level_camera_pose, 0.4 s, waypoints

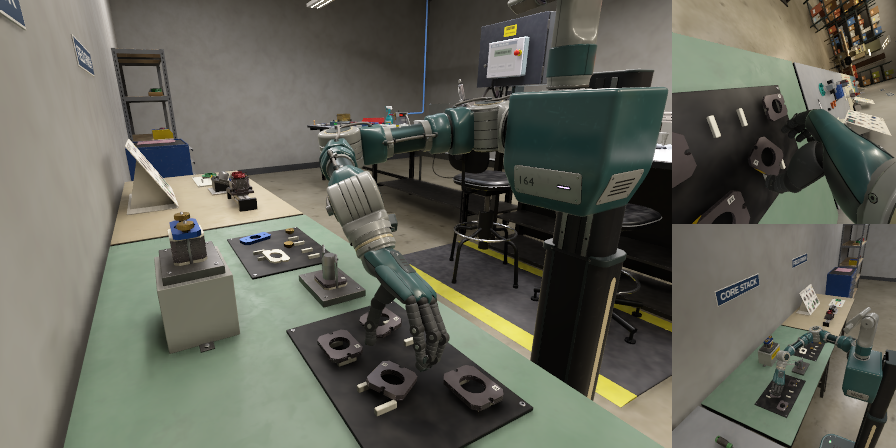R 78 333 456, -21 94 -26, 84 4 -55, 71, tips 15 4 124, 21 90 125, 4 90 125, -13 90 122, -28 93 108. Base. Camera 390, -1 31 95, 100 3 0
R520583364479594474584504445071t500500500i500500500m500500500r500500500l500500500 B500500500

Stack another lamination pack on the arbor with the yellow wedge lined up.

R517592361487599494584508446063t500504500i499497500m500498500r500499500l500498501
